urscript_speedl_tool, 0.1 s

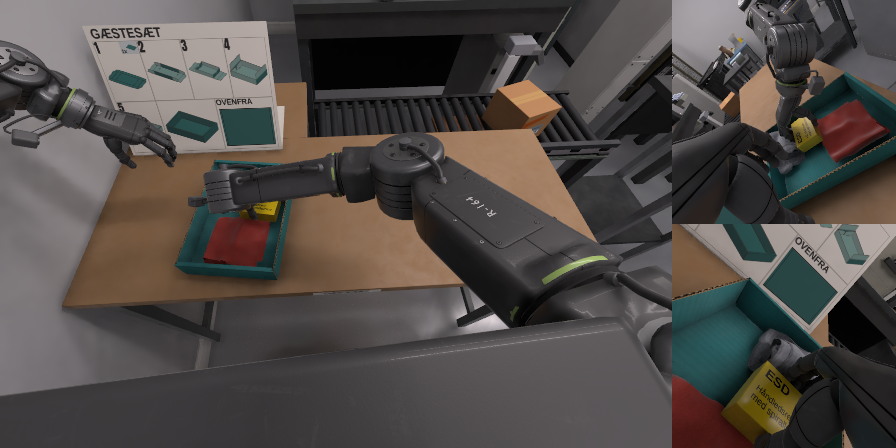R -186 557 371, 0 100 -3, 7 3 100, 55, tips 13 7 105, 17 75 106, 3 74 105, -10 74 102, -23 71 92. L -366 417 378, 0 100 0, -99 0 -11, 60, tips 13 -3 104, 18 -76 105, 3 -76 105, -11 -75 103, -23 -74 92. Base. Head -7 60. Camera 1395, 0 87 50, 100 0 0

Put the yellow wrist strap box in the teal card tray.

speedl(in_tool([-0.003, 0.001, 0.023, -0.22, 0.01, 0.00]), a=5) # right
rq_move(129) # right
set_thumb([0.000, 0.000, 0.000]) # right
set_index([0.000, 0.000, 0.000]) # right
set_middle([0.000, 0.000, 0.000]) # right
set_ring([0.000, 0.000, 0.000]) # right
set_little([0.000, 0.000, 0.000]) # right
speedl(in_tool([0.000, 0.000, 0.000, 0.00, 0.00, 0.00]), a=5) # left
rq_move(66) # left
set_thumb([0.000, 0.000, 0.000]) # left
set_index([0.000, 0.000, 0.000]) # left
set_middle([0.000, 0.000, 0.000]) # left
set_ring([0.000, 0.000, 0.000]) # left
set_little([0.000, 0.000, 0.000]) # left
set_base([0.000, 0.000, 0.00])
set_head([0.00, 0.00])
